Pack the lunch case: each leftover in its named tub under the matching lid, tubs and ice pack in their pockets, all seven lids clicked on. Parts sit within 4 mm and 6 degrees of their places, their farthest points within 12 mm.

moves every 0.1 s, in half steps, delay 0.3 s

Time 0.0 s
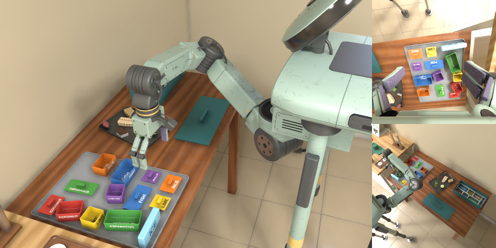C537 R469680458500600500452500412120e511642534

hold
B502498501
B507494502
B514488504
B522481506
B528475508
B533469510
B538466511
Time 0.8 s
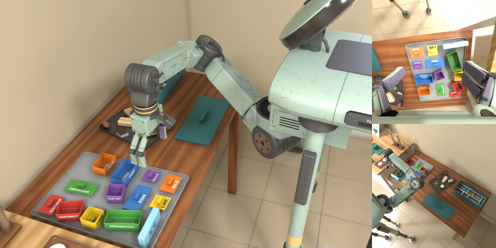C537 R467680462500600500453500412120e508642540

B543462512
B545461513
B546459514
B548457514
B548458513
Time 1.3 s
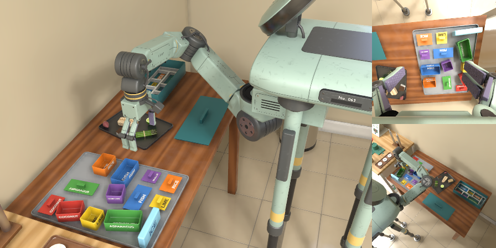C537 R456680482500600500456500410120e495642561

B546459513
B543462512
B538466511
B533471510
B527476508
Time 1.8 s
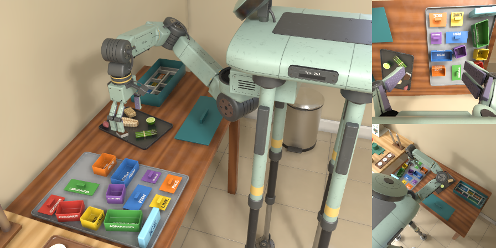C537 R443680505500600500461500408120e478642586

B522481506
B515486504
B508493503
hold
hold
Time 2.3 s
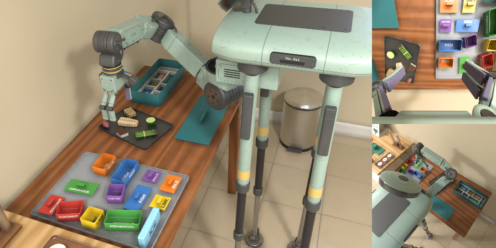C537 R435681518500600499463499407120e468642599

hold
hold
hold
hold
hold
hold
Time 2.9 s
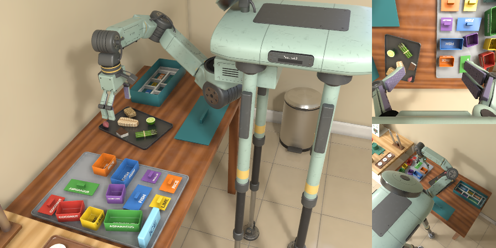C537 R435680518500600500464500407120e467642600

hold
R507500479500506500460
R516500455500512500460
R523502426500522500460e461494447
R530504405500532500460e442508429
R535506392500540500460e439504413
R535508389500546500460e445504406
R535510392498552501460e449508403
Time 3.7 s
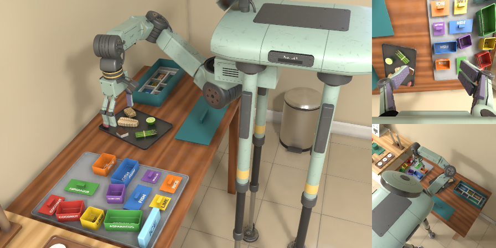C537 R440681504500600500450500414099e460641590

R535514392498554501460e457508399
R535518392498558501464e462512396
R535522392498558501500e472508400
R535528392497560500500e477514396
R533534396497560500500e487508399
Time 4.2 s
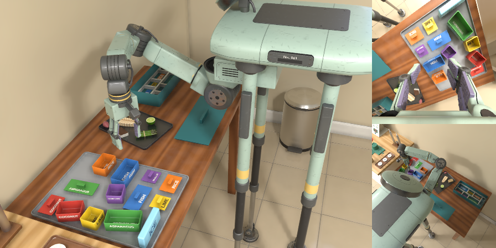C537 R449684475500600501416500445053e448642563

R531542400497558500500e489518402
R530550403498556501500e492528402
R528564409498552501500e496530414
R524576420498550501500
R518588438498544501500
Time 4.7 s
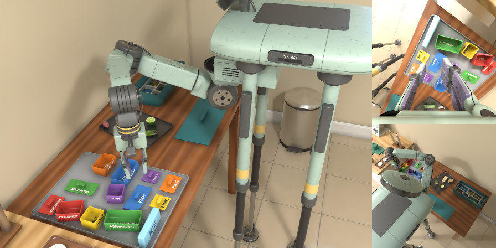C537 R458694448500600501400500495036e444646536

R512594457497536500500
R507580477497526500500
R503556490497516500500
R499528498
R498512501500502500500
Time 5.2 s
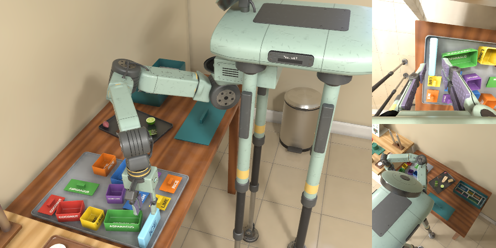C537 R462715433500600501405500531036e444654521

hold
hold
hold
hold
hold
R500514503
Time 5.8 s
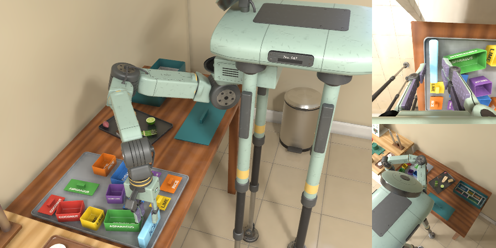C537 R462719433500600500406500534036e443655521

R501526504498498501500
R501530504
R501524502
R500514500
hold
R500500500
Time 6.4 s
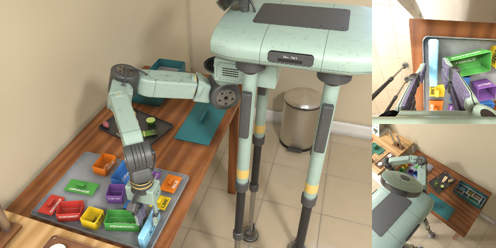C537 R462725434500600500406500533036e442657522

R500500500500500500481
hold
hold
hold
hold
hold
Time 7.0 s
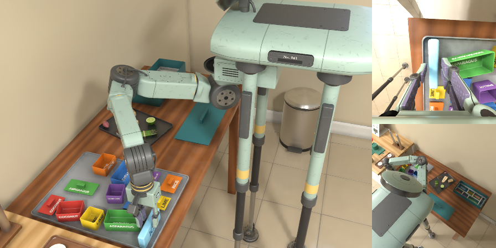C537 R462725434500600500406500533025e442658522

R500500500500500500493
R500500500500500500504
hold
hold
hold
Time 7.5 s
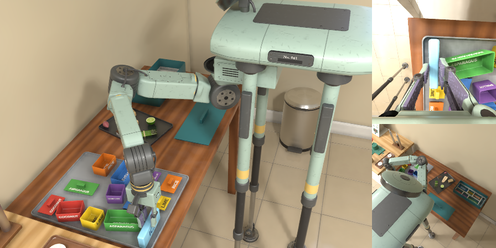C537 R462725434500600500406500533022e442658522

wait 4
R500478500
R500454503500502500500
R494432522500508500500
R491426547500514500500
R486436577502520499500e488494575
R482454598502522499500e484508594
R480474607502520499500
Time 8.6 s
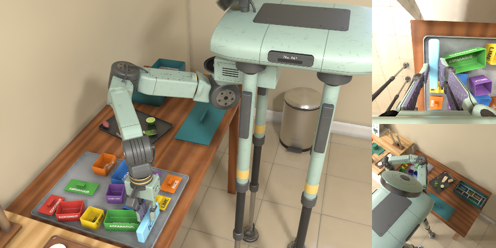C537 R462715437499600500407500536022e443651527

R482482610502520499500
R485488614502520499500
R484494616502520499500
R486498615502520499500
R489500615502522499500e530514616
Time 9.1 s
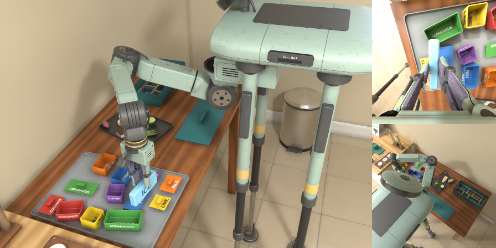C537 R457705463500600499415500553022e442651555

R488500618502522499500
R489500613502520499500
R492500613502520499500
R495500613502520499500e574504607
R495500613502520499500e584506607
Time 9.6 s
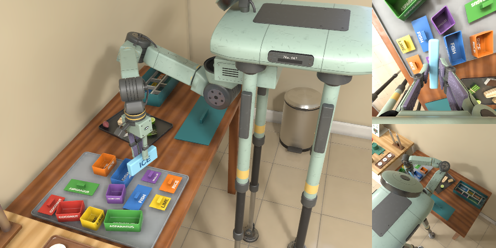C537 R454705493500600499427500568022e452654587

R495500613502520499500
R496500615502522499500
R498500618503522500500
R500500617500520500500e610524576
R501500616500520500500e618512563
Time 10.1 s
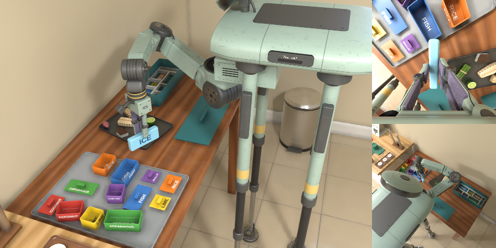C537 R453705523500600499440501580022e474658613

R501500616502520499500e629490551
R503500614503520500500e621494538
R504498616502522499500e621494528
R504498616500522500500e616492516
R506500612500520500500e601502510
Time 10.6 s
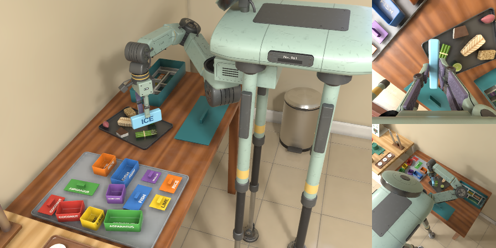C537 R453705554500600499457500590022e505660629

R507500616503520500500e598494502
R509500615503520500500e592484494
R510498614502520499500e578490492
R510498617500522500500
R510500614501520502500
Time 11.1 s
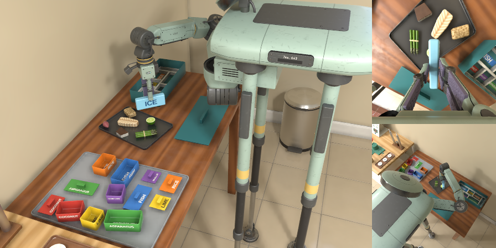C537 R455705584500600500475500597022e533659631

R513500614503520500500
R515500613502520499500e540480486
R514500616502522499500e532474485
R516498615503522500500e525488490
R515500613501520502500
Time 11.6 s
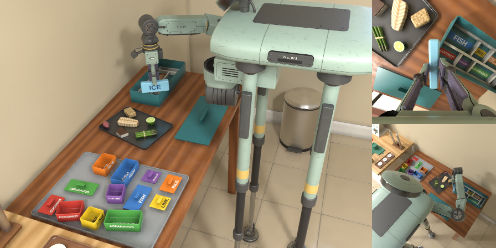C537 R458705614500600499493501600022e547660629

R516498612501520502500
R516500612502520499500
R519498612502520499500
R519500612503520500500
R519500612503522500500
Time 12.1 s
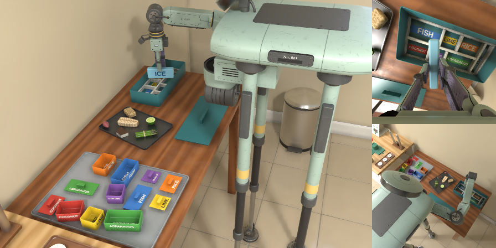C537 R463705644500600499512501599022e550660628

R518500610503520500500
R517500603503520500500
R513506579503516500500
R508512552503510500500
R501510524
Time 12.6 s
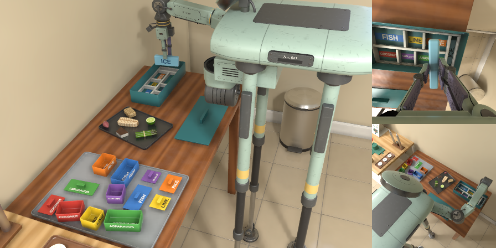C537 R469705674500600499531501595022e545661630

R498504507500502500500
hold
hold
hold
hold
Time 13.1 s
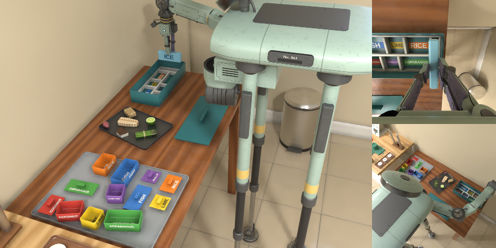C537 R471707683500600500537500593022e542662631

hold
R499498498
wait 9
R503500500
hold
hold
hold
R497518500512498496500
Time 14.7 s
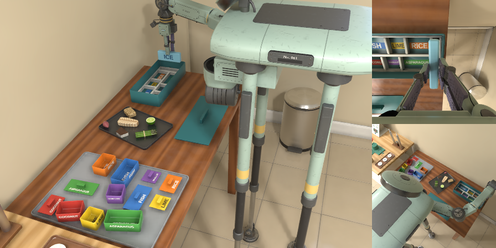C537 R471707683500600500537500593022e543662630

R497536502521498491500
R498548501517500492500
R501548502
R501544502
R500532500500498500500
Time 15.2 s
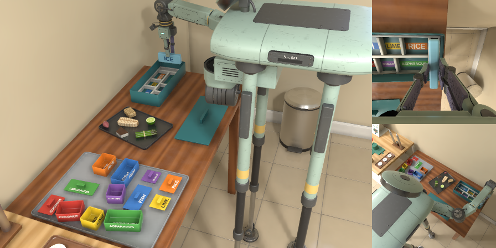C537 R470712683504600509536490593022e544663630

R500524500
R501520502
R501518502
R501516502
R500512500
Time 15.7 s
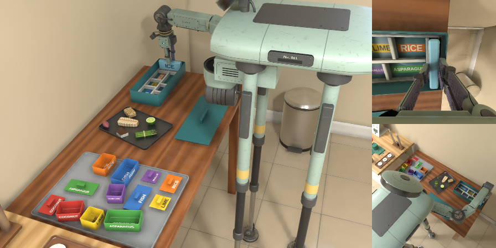C537 R470722684504599510536489593022e545667631

R500506500
R500502500
hold
hold
R500500500500500500510
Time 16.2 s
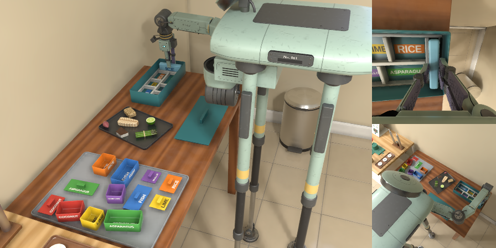C537 R470725684504599510536489593022e545668631

R499500498500500500505
hold
hold
R501490502
R500480500
R499470498
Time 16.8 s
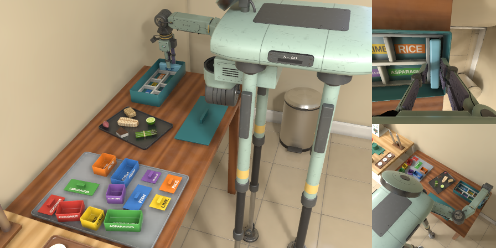C537 R470725683504599510536489593031e545668631

R498468497
R498478497
hold
hold
hold
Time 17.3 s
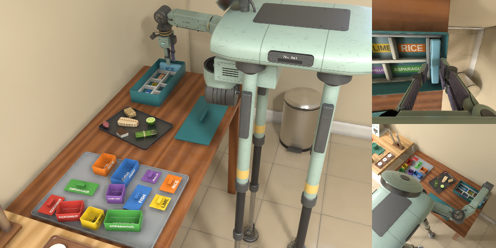C537 R470719683504599510536489593027e545665631

R497486492500502500521
R491472479498506501500
R476474450497512502500
R464486421497516502500
R456496405497518502500
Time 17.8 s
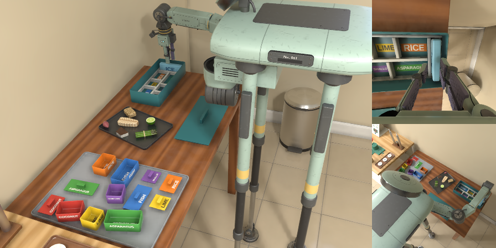C537 R469716681504599510537489592033e545663630

R453498397497520502500
R450498394497520502500
R452500396497520502500
R453502397495520504500e475498504
R453500397495520504500e468498505
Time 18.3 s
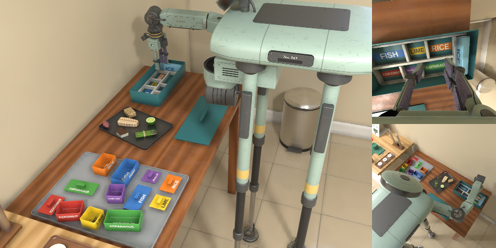C537 R458714656503600507552492585048e543660630

R450500397497520502500
R449500393497520502500
R453502397497520502500
R454502399494520502500
R452504396494520502500
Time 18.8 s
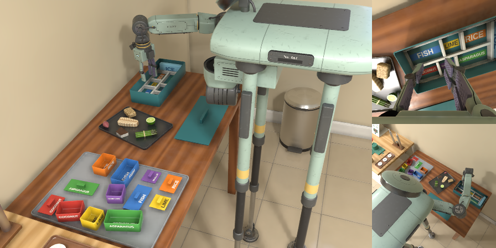C537 R445714629502600505567495574048e534657631

R451510399497520502500
R452524400497520502500
R458536411496520501500
R473542440496516501500
R485538468498510501500
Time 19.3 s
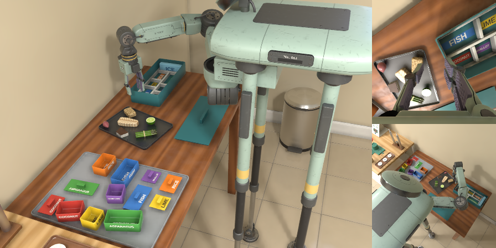C537 R432716602501600502580498560048e517654630

R495524491
hold
hold
hold
R500500500
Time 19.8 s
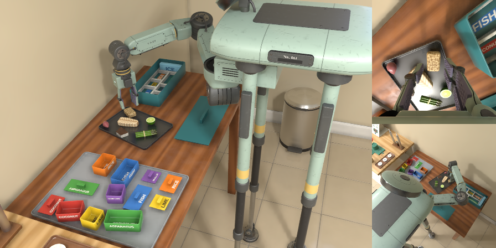C537 R428724593501600500584499554048e510656629

R500500500500502500500
hold
hold
R500512500
R499524498
R499530498
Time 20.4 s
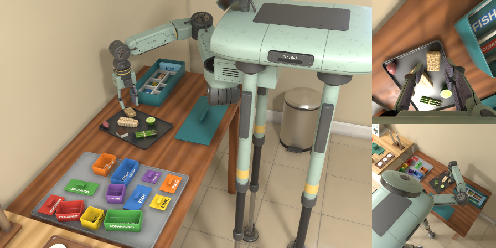C537 R428724593500600500585500553048e511656629

R498530501498500501500
R500526500
R500520500
R500510500
hold
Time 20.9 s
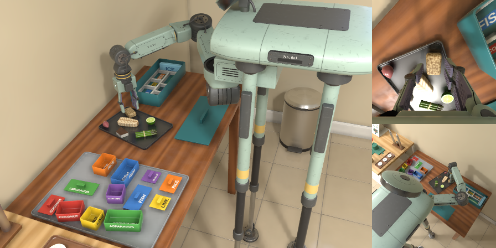C537 R428730593500600499585500553048e510660630

hold
R500500500500500500487
hold
hold
hold
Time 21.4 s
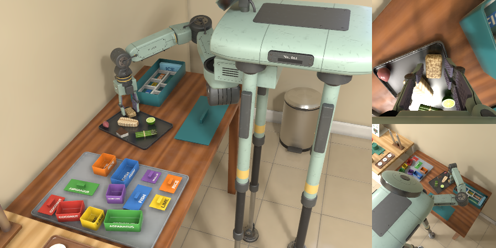C537 R428732593500600499585500553048e510660630

hold
hold
hold
hold
hold
R500480500500498500500e502498499
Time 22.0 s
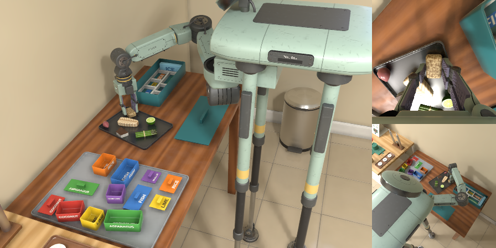C537 R428732593500600499585500553037e510660630

R499462496500494500500
R496448472500478500500
R493448445500458500500
R488460420500440500500
R485474405500430500500
R485486405500426500500
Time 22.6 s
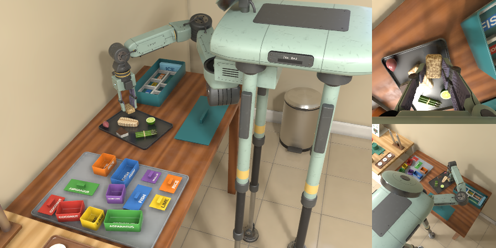C537 R427723588500600500575500566037e508657629

R487494409500424500500
R488498413500422500500
R486498414500422500500
R487500419499422498500
R488500420499424498500
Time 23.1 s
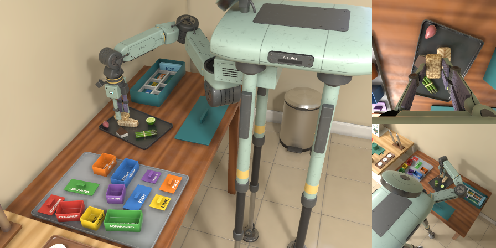C537 R424719563500600500517500599037e491658623

R489500417498424501500
R488500413498422501500
R487500409498422501500
R486500404500422500500e426522444
R485500400500426500500e425518434
